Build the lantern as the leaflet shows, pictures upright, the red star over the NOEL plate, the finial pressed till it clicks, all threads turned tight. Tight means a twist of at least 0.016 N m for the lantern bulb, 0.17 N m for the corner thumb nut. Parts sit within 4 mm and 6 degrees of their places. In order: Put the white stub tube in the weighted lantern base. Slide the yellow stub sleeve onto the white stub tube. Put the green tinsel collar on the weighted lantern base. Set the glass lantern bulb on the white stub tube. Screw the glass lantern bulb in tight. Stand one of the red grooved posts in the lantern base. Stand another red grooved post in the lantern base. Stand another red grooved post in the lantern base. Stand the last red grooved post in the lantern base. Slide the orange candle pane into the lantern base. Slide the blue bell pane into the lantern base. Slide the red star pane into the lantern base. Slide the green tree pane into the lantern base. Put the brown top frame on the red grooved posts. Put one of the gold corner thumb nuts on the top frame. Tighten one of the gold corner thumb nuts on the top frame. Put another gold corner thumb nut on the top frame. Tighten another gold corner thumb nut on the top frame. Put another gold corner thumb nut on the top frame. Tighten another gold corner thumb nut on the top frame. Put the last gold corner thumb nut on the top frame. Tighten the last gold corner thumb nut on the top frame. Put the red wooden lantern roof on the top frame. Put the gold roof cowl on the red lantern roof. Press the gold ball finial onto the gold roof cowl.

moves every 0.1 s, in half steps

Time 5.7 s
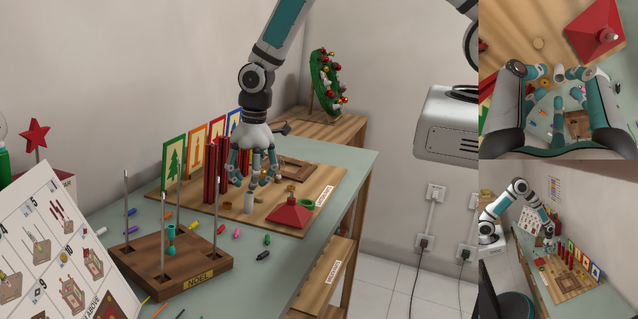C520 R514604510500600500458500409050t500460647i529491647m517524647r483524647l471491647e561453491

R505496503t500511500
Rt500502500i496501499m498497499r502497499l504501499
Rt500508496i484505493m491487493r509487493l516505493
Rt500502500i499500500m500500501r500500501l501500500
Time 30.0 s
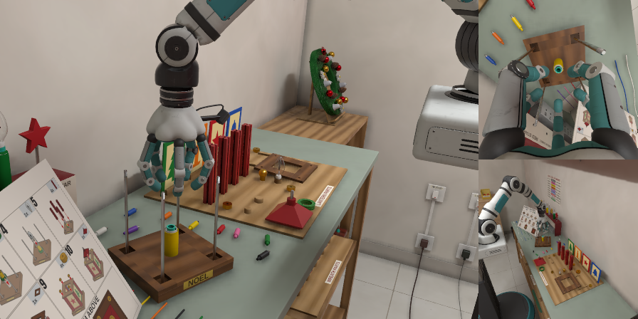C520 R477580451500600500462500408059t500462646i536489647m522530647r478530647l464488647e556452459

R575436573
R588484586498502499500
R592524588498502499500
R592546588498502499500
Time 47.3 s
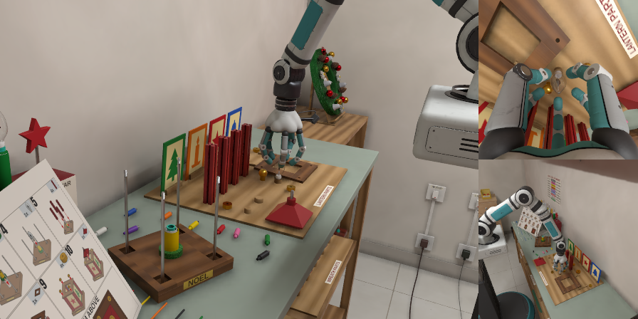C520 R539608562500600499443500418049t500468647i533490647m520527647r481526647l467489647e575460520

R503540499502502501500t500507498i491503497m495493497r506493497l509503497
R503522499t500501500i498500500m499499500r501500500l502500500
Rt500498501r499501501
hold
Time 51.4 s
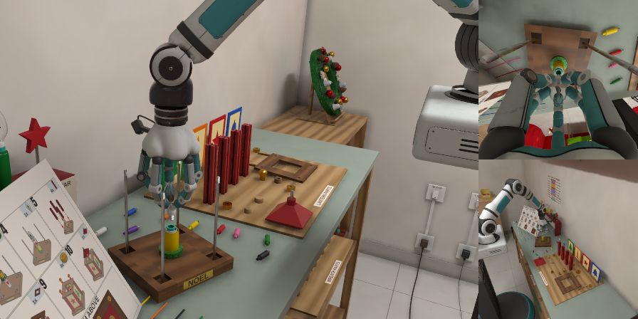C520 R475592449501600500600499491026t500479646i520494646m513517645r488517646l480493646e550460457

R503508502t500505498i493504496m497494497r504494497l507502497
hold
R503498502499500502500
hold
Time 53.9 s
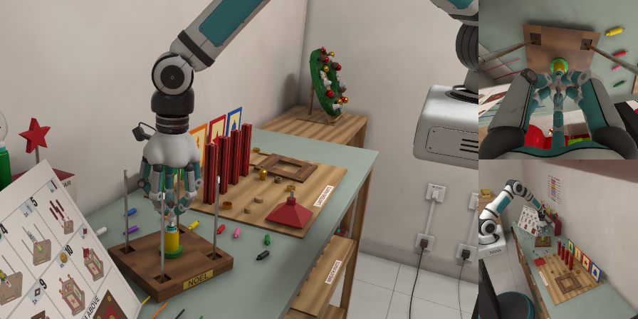C520 R475595449500600500600500491027t500479646i520494646m513517645r488517646l480493646e549462457

Ri489505495m495491496
Rt501508497
Rt501507497
Rt501507497r506490495
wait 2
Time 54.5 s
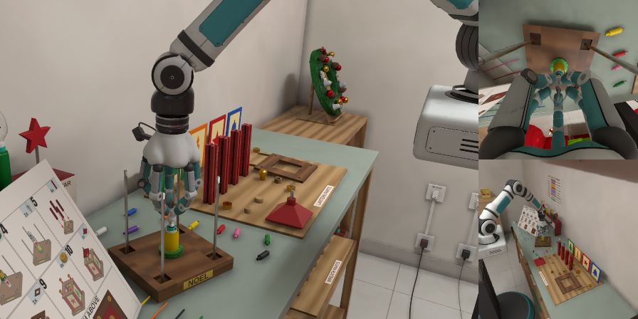C520 R475595449500600500600500491026t500479646i520494646m513517646r488517646l480494646e549462457

R503500502500528504500
R505500503499560506500
R503498502499582506500
R502498501498592503500
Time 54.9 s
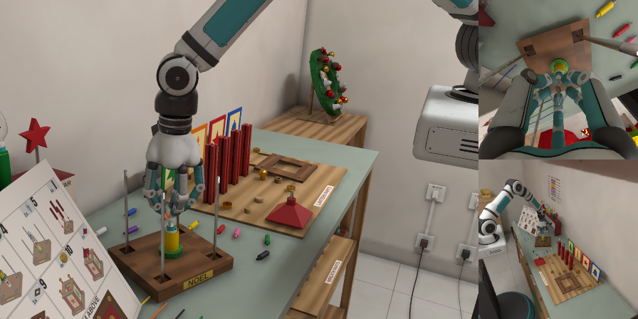C520 R475595450497600500585503448026t500479646i520494646m513517646r488517646l480494646e550461457

R503496499499598502500
R503498499500598500500
R503498499500590500500
R504498500500574500500
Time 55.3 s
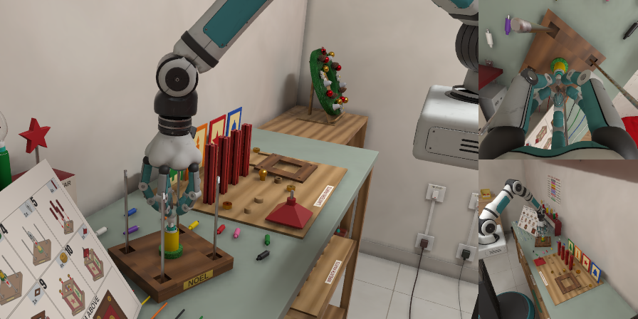C520 R475595449497600502533503406026t500479646i520494646m513517646r488517646l480494646e550461457

R503496502500532500500t501507496i489505494m494491495l510502495
R503498502500466500500
R502498504500418500500t501505498i493504496m496494497r504493497l507501497
R502498504500400500500t501505498i492504496m496493497r504493496l507502497
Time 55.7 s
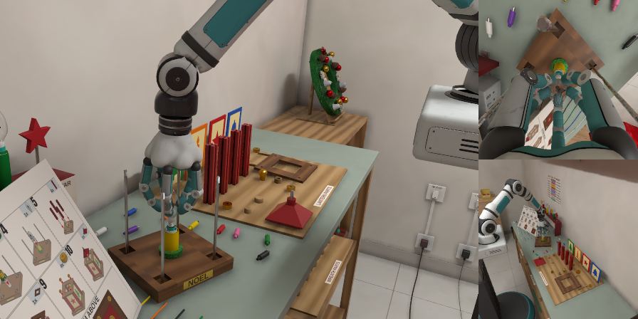C520 R475595450497600501559503420027t500479646i520494646m512518646r487517646l479493646e550461457

R502496504500400500500t501506497i491504495m496492496r506492495l509503496
R502498501500404500500t501507496i490505494m495491495r507491494l510503495
R503498499499410502500t501508496i489505494
R503500499499430502500t501507496
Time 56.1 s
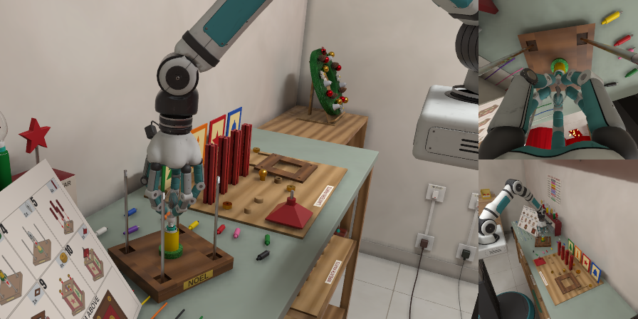C520 R475595450497600499597503475026t500479645i520494646m512517646r488517646l480493646e550461458

R502500501500452500500t501507497m495491495
R502500501500476500500t501507497
R502500501500492500500
R504498500t501506497i491504496m496492496r505492496l508503496
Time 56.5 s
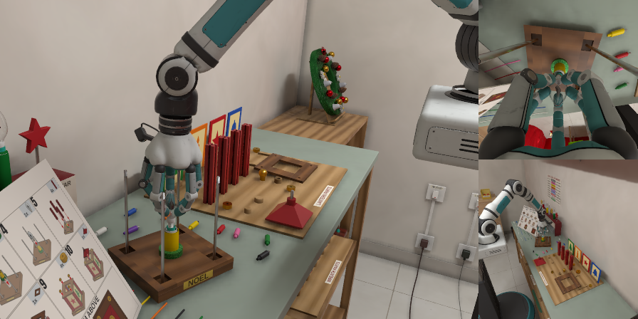C520 R475596450497600499600503491026t500479646i520494646m512517646r488517646l480493646e549461458

Rt501505498i493503497m497494497r504494497l507502497
Rt501505498
Rt501506497i491504495m496493496r505493496l508503496
Rt501506497i492504496m496493497
Rt501507497i491505495m496492496l509503496
Rt501507497i490505495m495491496r506491495l510504495
Rt501508496i489505494m495491495
Rt501508496
Rt501508496r507491495
Rt501508496
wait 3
R502498501500506500500
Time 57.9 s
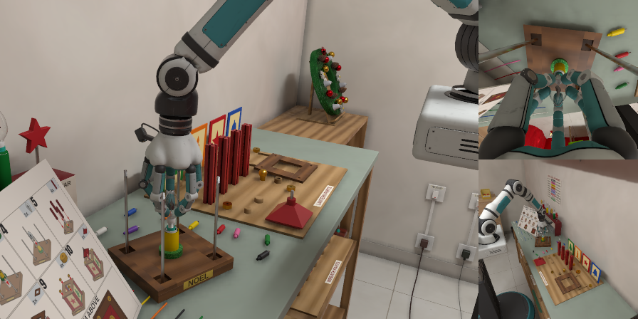C520 R475595450497600499600503490026t500479646i520494646m513517646r488517646l479493646e549461458

R502498501500542500500
R503498499500580500500t501505498i493504497m497494498r504494497l507502497
R503498499500600500500t501505498i492504496m496494497r504493496l508502496
R503498499499602502500t501506497i491505495m496493496r505492495l509503495
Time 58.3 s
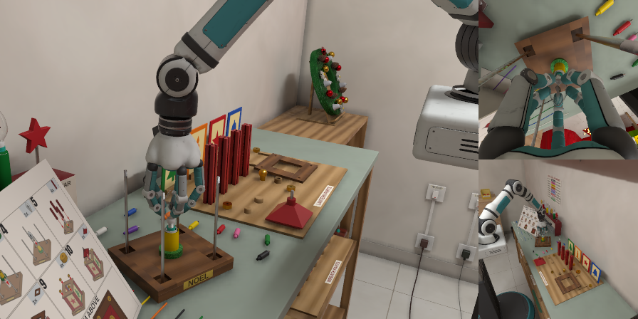C520 R475596449497600500583502445027t500479646i520493646m513517646r488517646l479493646e549461457

R502498501499602502500t501507496i490505494m495491495r506491495l510503495
R502498501498604499500t501508496i489505494
R502498501498604499500t501508497r506491495
R502498501499604502500t501508497
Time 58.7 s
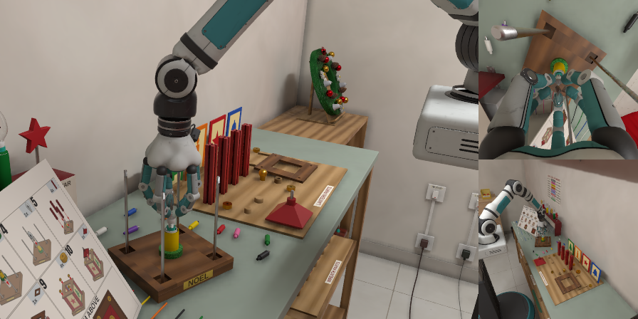C520 R475596450498600501522502402026t500479646i520494646m513517646r488517646l480493646e549462457

R502498501502604501500t501507497
R502498501500602500500
R502498501500602500500
R502498501499606502500
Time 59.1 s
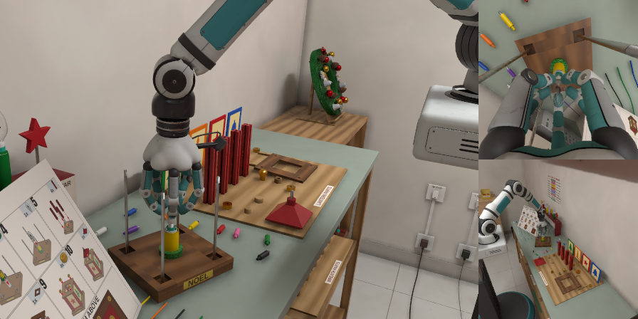C520 R475596450499600503449502414026t500479646i520494646m513517646r488517646l480493646e549462456

R502498501499608502500
R502498501500608500500t501508496m494491495
R501498503500608500500
R501498503499608502500
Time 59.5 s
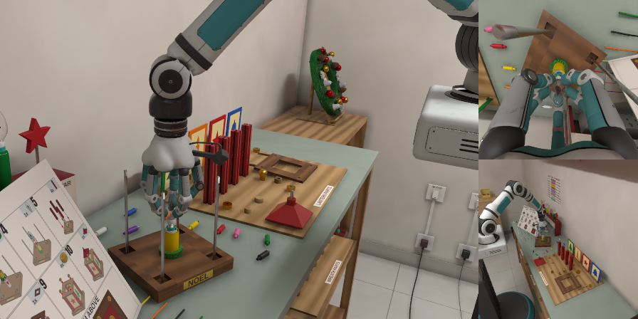C520 R475596450502600503403502477026t500479646i520494646m512517646r488517646l480493646e548463457

R501498503499608502500
R502498501500608500500
R503498502500608500500
R502498504499608502500
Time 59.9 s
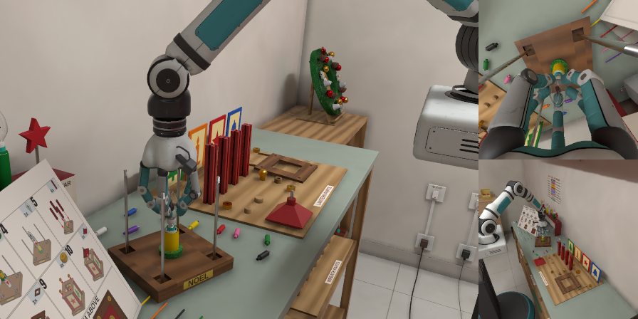C520 R475596450503600501416502554026t500479646i520494646m512517646r488517646l480493646e548464457

R503498502499608502500
R503498502500608500500
R503498502500608500500
R503498502500608500500
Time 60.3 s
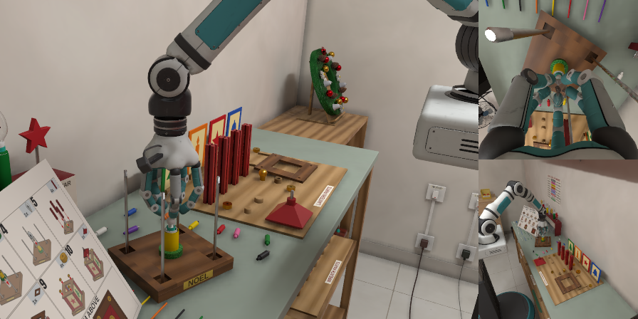C520 R475596450503600499471502596026t500479646i520494646m512517646r488517646l480493646e548463458

R503498502499608502500
R503498502499608502500
R503498502500608500500
R503498502500608500500
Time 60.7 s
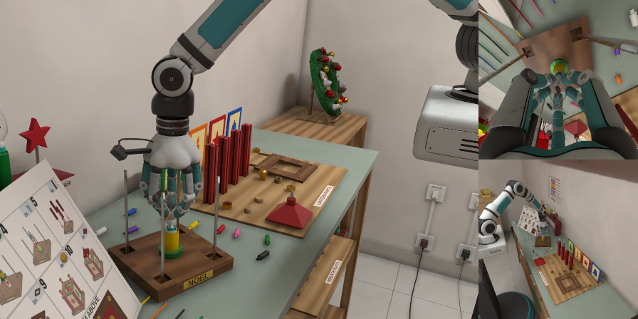C520 R475596450500600497557502582026t500479646i520494646m512517646r488517646l480493646e548463458

R504498500500606500500
R504498500500596500500
R503498502500560500500
R503498502500522500500
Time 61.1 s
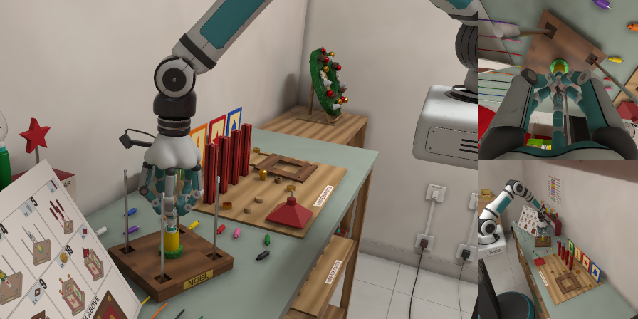C520 R475596450499600498595502532026t500479646i520494646m512517646r488517646l480493646e549462458

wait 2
Rt501504498i495503498m497495498r503495498l505502498
Rt500499500i499500500m500499500r500499500l501500500
Ri501500500m500501500r500501500l499500500
R503498499500498500500m501501500r500501500
Rt500500499i501500499r500501499l499500499
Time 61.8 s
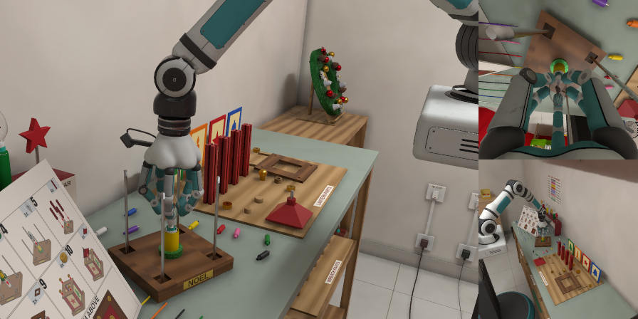C520 R475596450499600498595502531029t500477646i522493646m513518646r487518647l478492646e549462458

R502498501500496500500t500499500i501500500m501501500r499501500
R503498502500492500500t500495500i505499500m503504500r497505500l495498500
R503498502499482502500t500493500i506498500m504505500r496505500l495498500
R502496501501450503500t500495500
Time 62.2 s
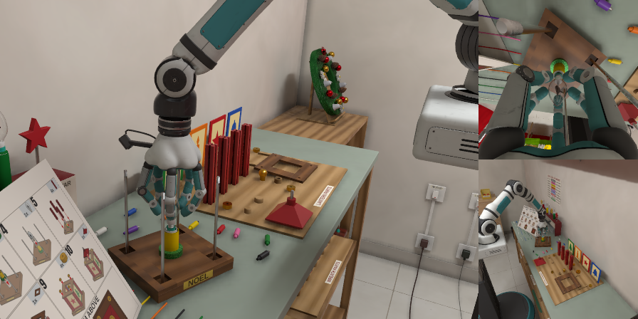C520 R475596450499600497591502541039t500472646i526492646m516522646r484522646l474491646e549462458

R502496501502416504500
R503496499503398502500i501500501l499500501
R503498499502396501500
R502498501502396501500
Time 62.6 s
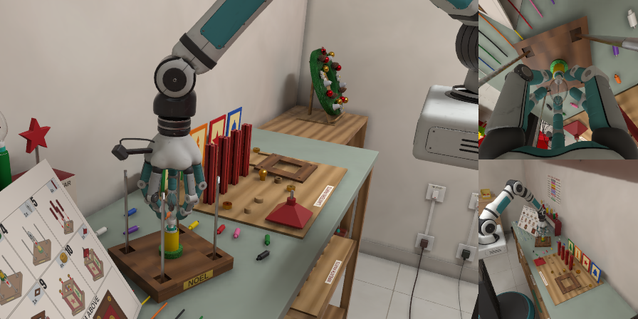C520 R475596449499600498548502588042t500471646i528491647m517524646r483523646l472491647e549462458

R502498501501394503500
R502496501501394503500
R503496502502396501500
R503498502502396501500
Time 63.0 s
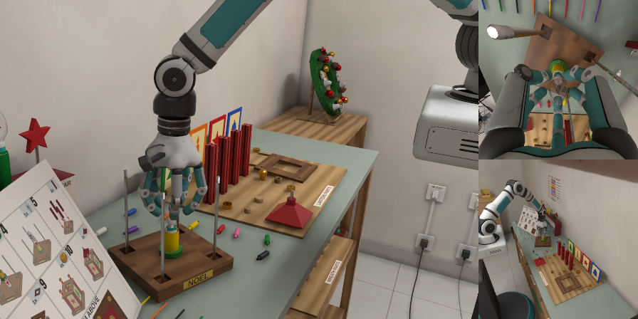C520 R475596450499600498464501593043t500471646i528491647m517524646r483523646l472491647e549462458

R503498499502394501500
R502498501502394501500
R502496501502396501500
R503496502501396503500
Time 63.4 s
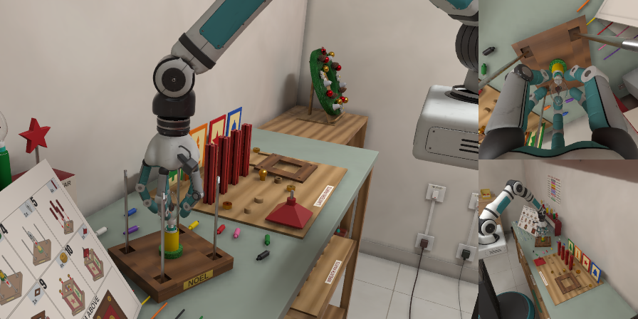C520 R475596450499600499409500541043t500471646i528491647m517524646r483523646l472491647e549462458

R502496501501396503500
R502498501502394501500
R503498499502394501500
R504498500502396501500
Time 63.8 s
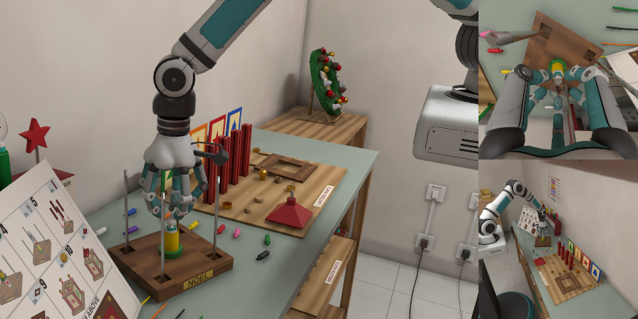C520 R475596450499600499406499465043t500471646i528491647m517524646r483523646l472491647e549462458

R503496502502396501500
R502496501502394501500
R502498501502394501500
R503498499502396501500
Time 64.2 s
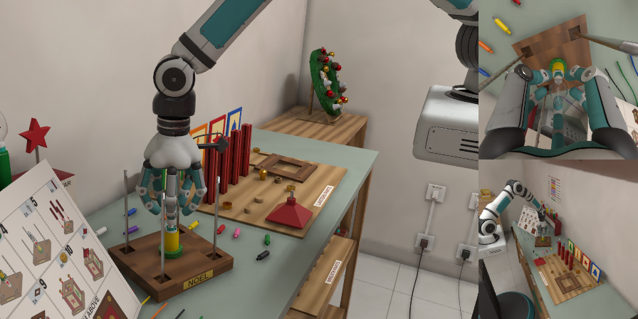C520 R475596450499600499458499409043t500471646i528491647m517524646r483523646l472491647e549462458

R503498499502396501500
R502496501500396500500
R503498502500396500500
R503498502502394501500
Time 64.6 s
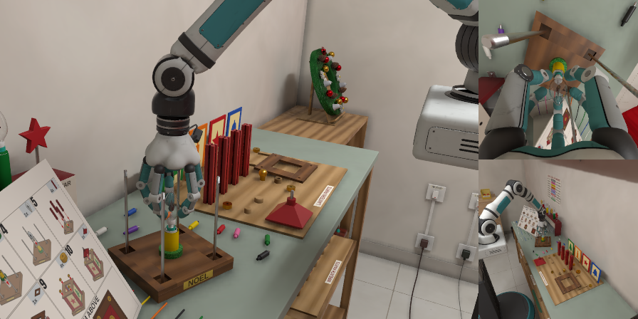C520 R475596450500600499533499406043t500471646i528491647m517524646r483523646l472491647e549462458

R503498502502394501500
R502496501502396501500
R502496501500396500500
R503496499500394500500
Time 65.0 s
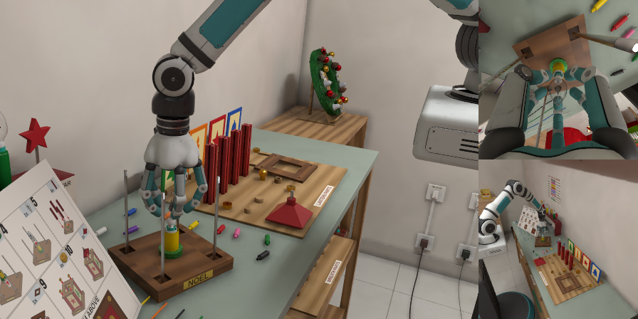C520 R475595450500600500590500456043t500471646i528491647m517524646r483523646l472491647e549462458

R504498500500404500500
R504498500500442500500
R502498501
hold
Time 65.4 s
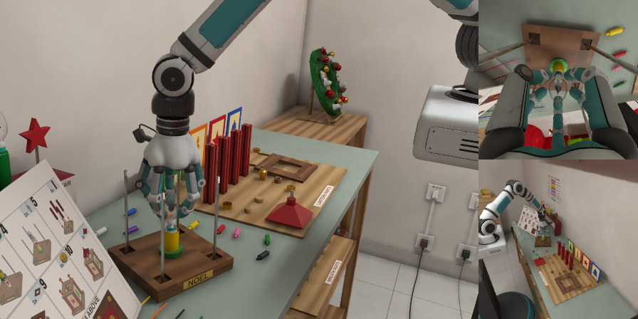C520 R475596450500600500600500491043t500471646i528491647m517524646r483523646l472491647e549462457

hold
Rt500501501i497501500m499499501r501499501l502501500
Rt500505501i495501500m497496501r503497501l505502500
R503498502502502501500t500508500i495501500m495494500r505494500l505502500
R503498502502506501500t500506500i494502500m497495500r504495500l505502500
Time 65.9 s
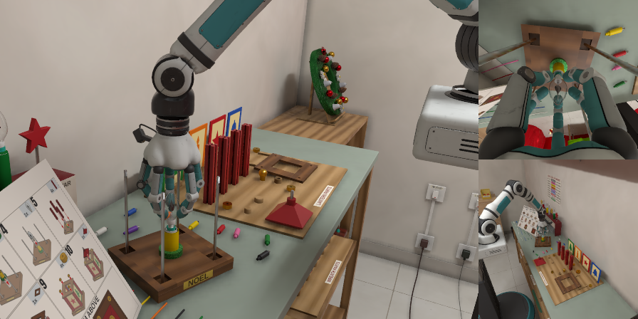C520 R475596450500600500600500490038t500473647i525492647m516522647r484522647l475492647e549462457

R503498499500520500500t500506500i495502500m496495500r504495500l506502500
R503498499500540500500t500502499i497501499m499498499r501498499l503501499
R503500502500570500500t500505497i494502496m496495496r504495496l506502496
R503500502499594502500t500508496i490503494m493491494r506491494l510503494
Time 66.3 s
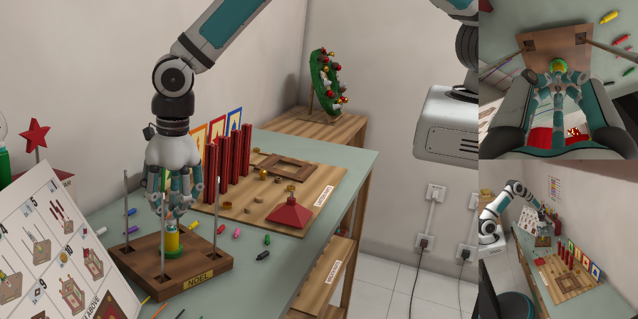C520 R475596450500600501592500461028t500478647i521493647m513518647r487518647l478493647e549462457

R502500501499606502500t500509496i489503494m493491494r507490494l511503494
R502498501500608500500t500508496i491503495r506491495
R502496501500608500500
R502496501500608500500
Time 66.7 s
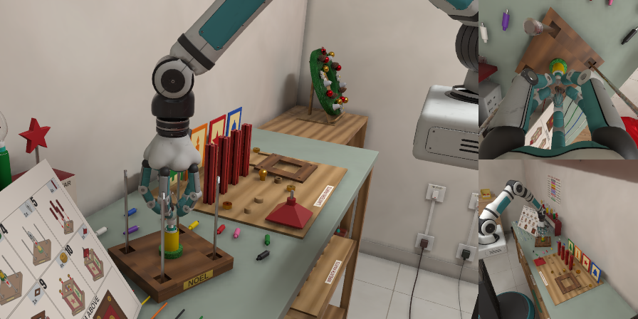C520 R475596450500600500537500407027t500479646i520494646m512517646r488517646l479494646e548463457

R502496501499608502500
R502496501499608502500
R503496502500608500500
R502498501500606500500
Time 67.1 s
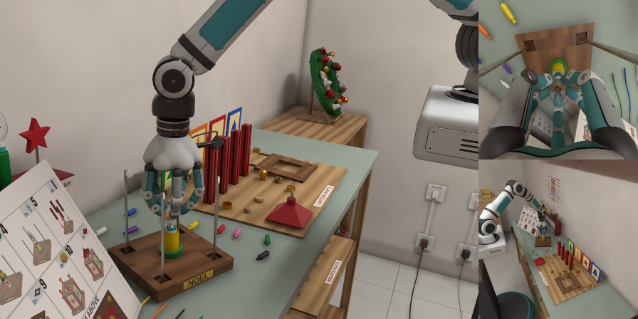C520 R475596450500600500459500409027t500479646i520494645m512517646r488517646l479494646e548463457

R502498501500606500500
R503496502499608502500
R503496502499608502500
R503498502500608500500
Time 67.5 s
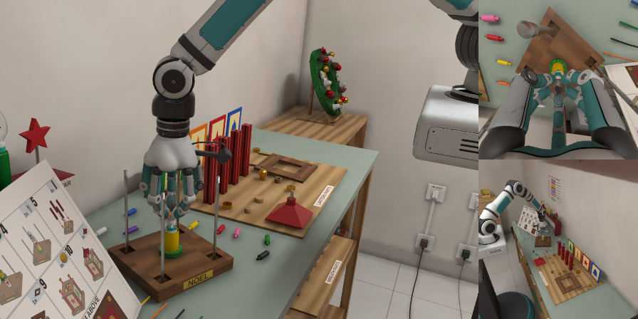C520 R475596449500600500406500465027t500479646i520494645m512517646r488517646l479494646e549462457

R503498502500608500500
R503496502500608500500
R503496502499606502500
R503498502499606502500
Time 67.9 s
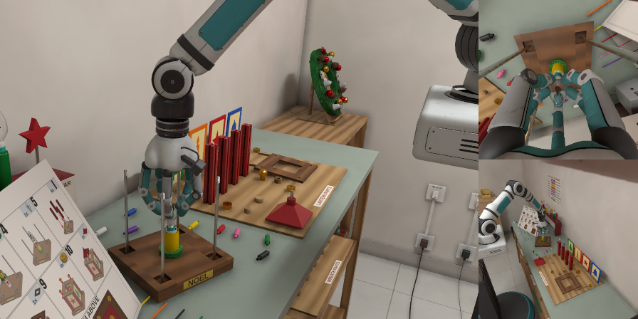C520 R475596449500600501410500543027t500479646i520494645m512517646r488517646l479494646e548463457

R503498502500608500500
R503496502498608499500
R503498502499608502500
R503498502500608500500
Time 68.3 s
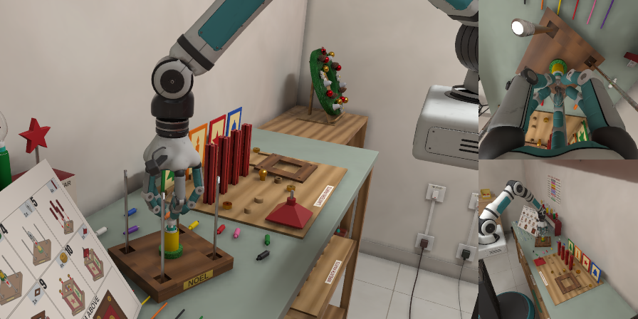C520 R475597450500600500468500595026t500479646i520493645m512517646r488517646l479493646e548463457

R504496500500608500500
R504498500500608500500
R504498500500606500500
R504496500500606500500
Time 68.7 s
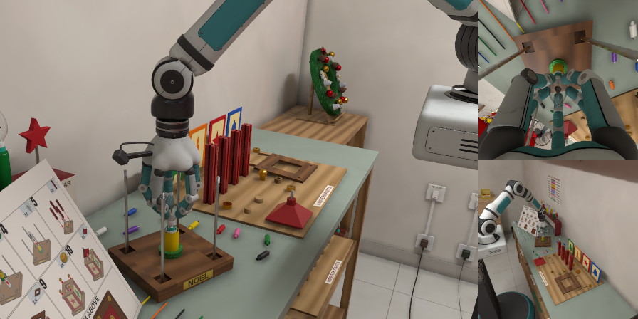C520 R475597450500600500536500593026t500479646i520493645m513517646r488517646l479493646e548463457

R503498502500608500500
R503498502500608500500
R504496500500588500500i492503496m494492495r506491495l510502495
R504496500502546501500
